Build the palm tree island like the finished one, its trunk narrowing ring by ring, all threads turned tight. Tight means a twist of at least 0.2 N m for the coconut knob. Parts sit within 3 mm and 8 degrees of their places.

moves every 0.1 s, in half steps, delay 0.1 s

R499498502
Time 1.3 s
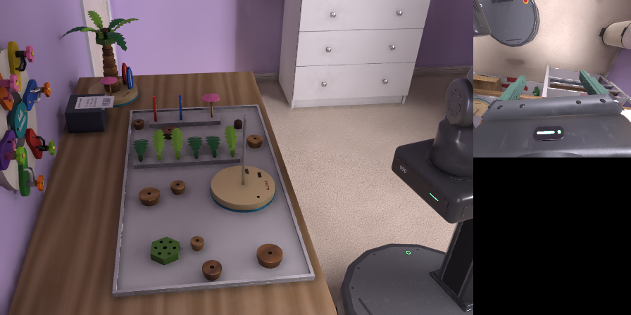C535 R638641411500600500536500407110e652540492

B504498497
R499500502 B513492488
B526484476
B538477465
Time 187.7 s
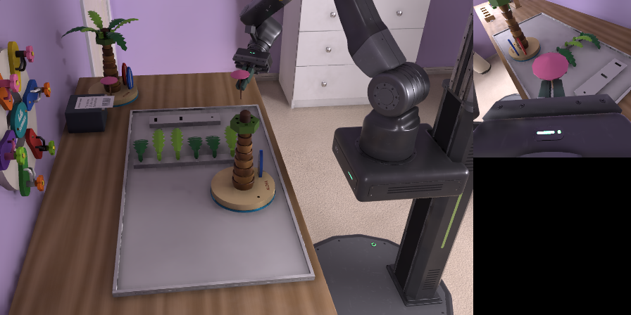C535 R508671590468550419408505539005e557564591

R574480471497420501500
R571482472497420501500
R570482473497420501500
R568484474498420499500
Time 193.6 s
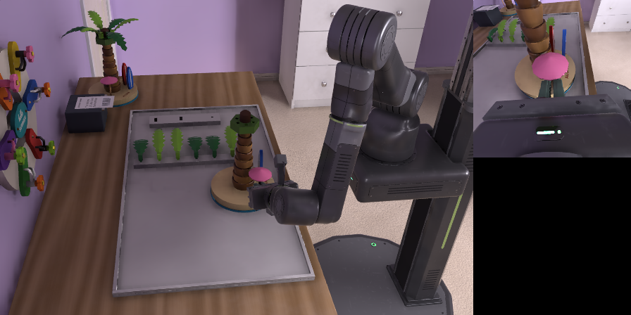C535 R518693498474545585596501529005e558581465

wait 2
R504500502
R504502500
R504502500
R504504500
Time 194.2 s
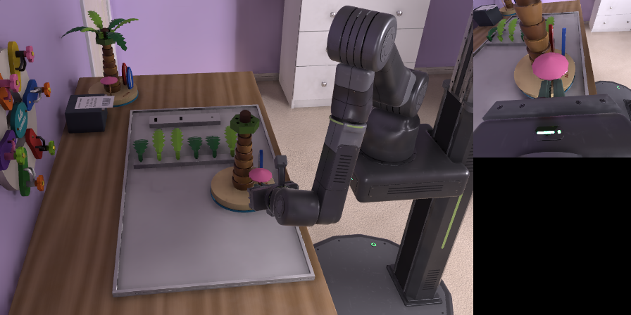C535 R518694498473545585596501529005e558581464

R504506500
R504506500
hold
hold
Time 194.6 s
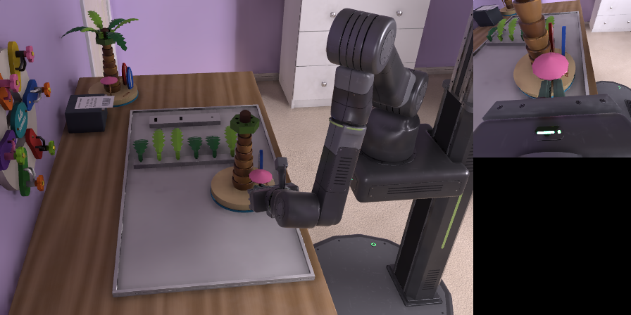C535 R518695498473544586596502529005e558582464

hold
R502498501500500500500
hold
hold
hold
R501498503
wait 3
R502500501500500500516
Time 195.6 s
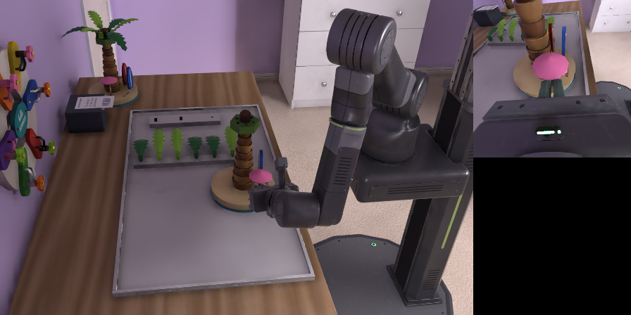C535 R518695498473544586596502529005e558582464

R502502501
R504502500498500499500
R504502500
R502500501
hold
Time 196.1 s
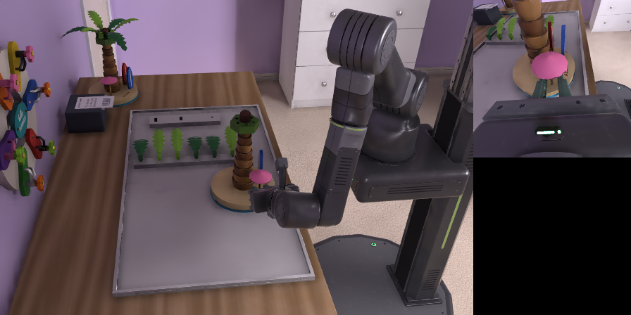C535 R518695498473545585596501529021e558582464

hold
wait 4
R507488481
R514476460
R520468445
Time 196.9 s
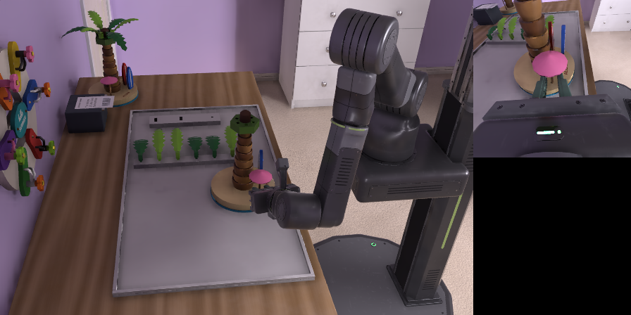C535 R519694495473545585596501529021e559582463

R514470447496504500500
R494482461488514498500
R468494479478524495500
R446502490465540493500
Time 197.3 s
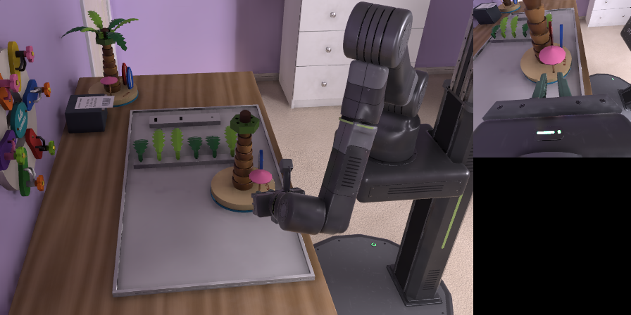C535 R519689485479550584597502523021e564579463

R432502492454552494500
R426504495448558500500
R427504498450560505500
R429502501453560512500
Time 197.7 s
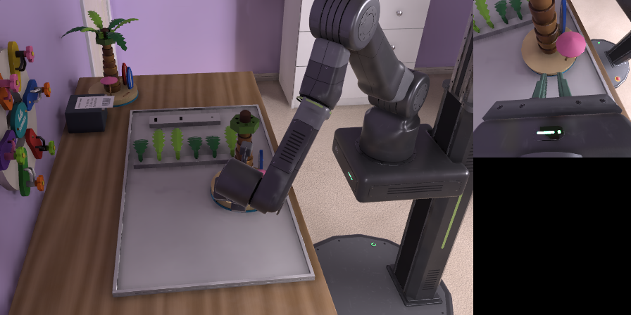C535 R505690484509576565599501484021e551575475

R429500506458562516500
R428500512463566519500
R427500518467568521500
R429500524473570522500
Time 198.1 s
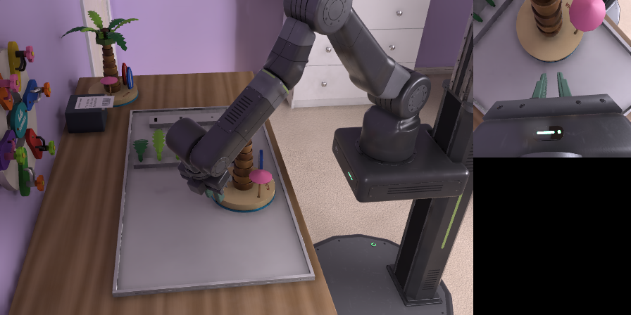C535 R489691485522592531580501440021e541573489

R430498531480572521500
R430496538489574517500
R434496544494576512500
R439498552497576505500
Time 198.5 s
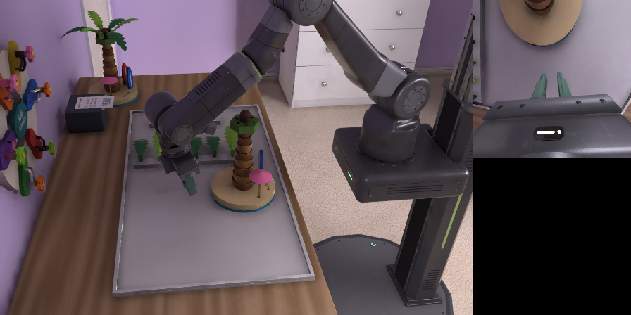C535 R474690492519598508538500407021e534573501

R444498556500578500500
R450498562501578494500
R455498565498576487500
R460500567493574483500
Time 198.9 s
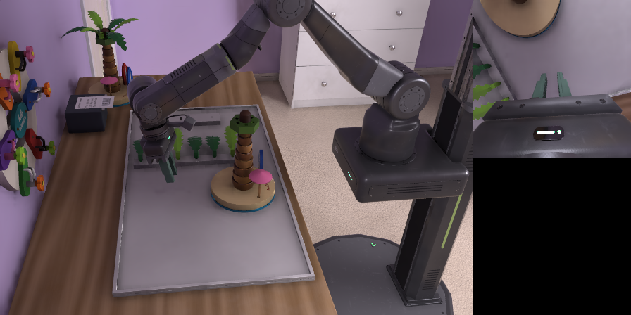C535 R462690504522597496481500402021e526578511

R465498567491574479500
R470496570487574477500
R474498572482572479500
R477498578476572481500
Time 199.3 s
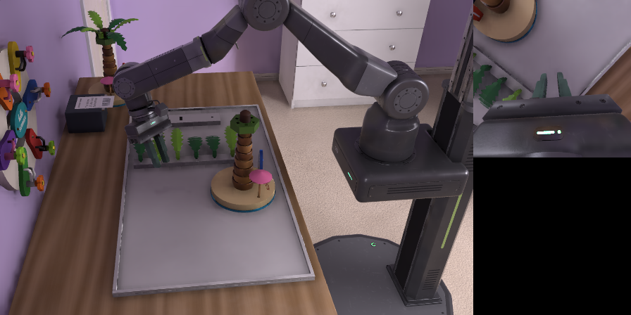C535 R455690519529592474432500426021e517585525

R480500582475570483500
R482502586473568486500
R488504584473562491500
R494508567480548494500
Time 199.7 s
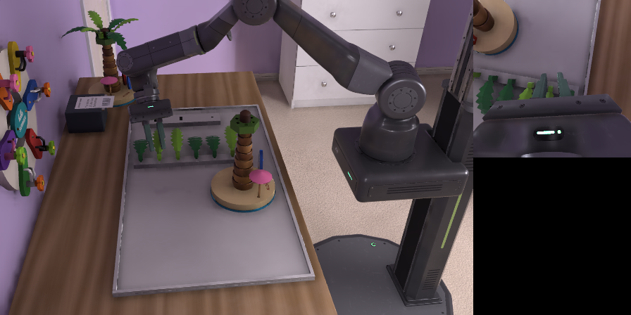C535 R450691536518581445405500469021e514589545

R501510541488530498500
R502506517494514499500
hold
hold
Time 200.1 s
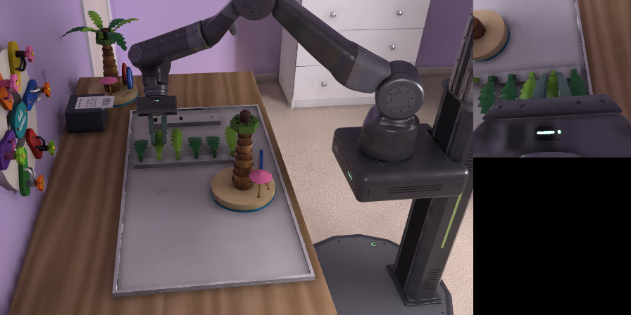C535 R450692545508576435401500488021e515590556

hold
hold
hold
R503500495
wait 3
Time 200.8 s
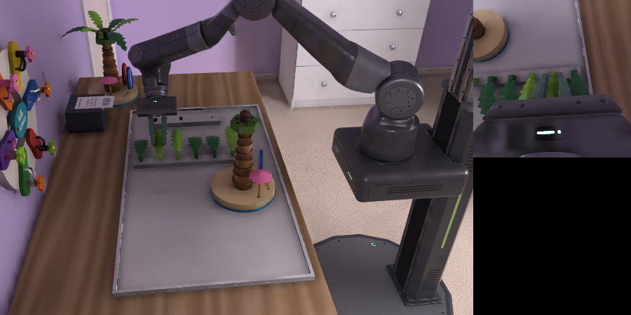C535 R450692544508576435401500488021e515590555

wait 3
R502512488
R502524479
R505526478
R504516484
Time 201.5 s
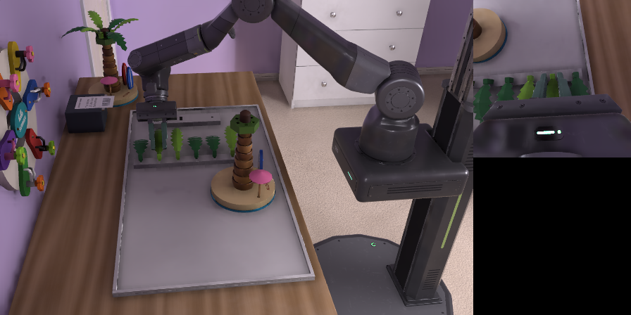C535 R450696541508576435401500488021e514591554

R503508490499502502500
hold
hold
R501496498500500500480
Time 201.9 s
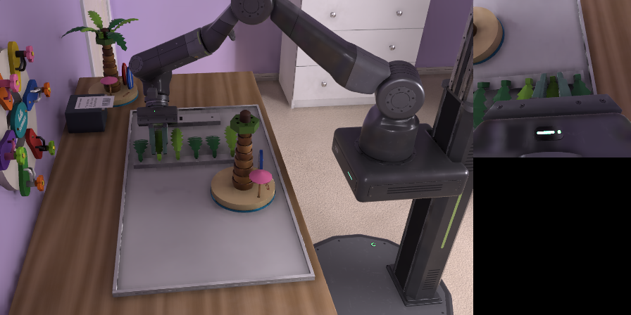C535 R450698540507576435401500489021e514592554

hold
hold
R503500499
hold
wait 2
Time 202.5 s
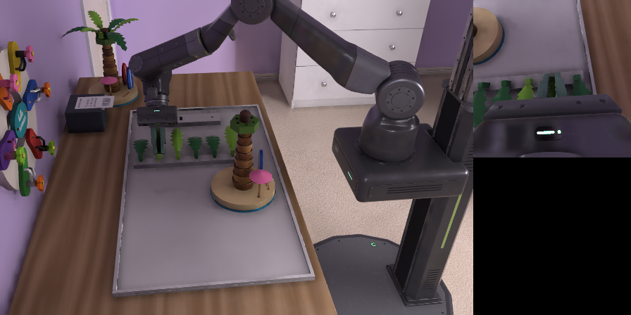C535 R450697540507576435401499489011e514592554

hold
R503474499
R502450501
R501432503
R504428502500496500500
R510414498502486501500
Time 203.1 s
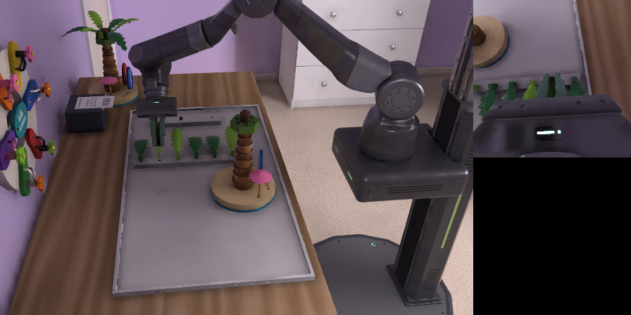C535 R450689540507576435401500489011e516587553

R522400493502474501500
R540390485504462500500
R559388474504454500500
R577396461504450502500
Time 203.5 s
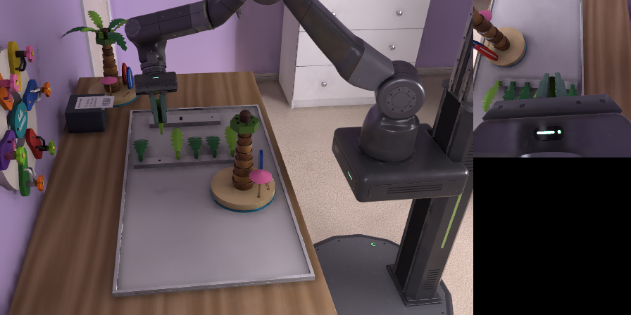C535 R454669539517577439404499472011e523578550

R590410452504446502500
R599424448504444500500
R606434445504444500500
R610446440504444502500
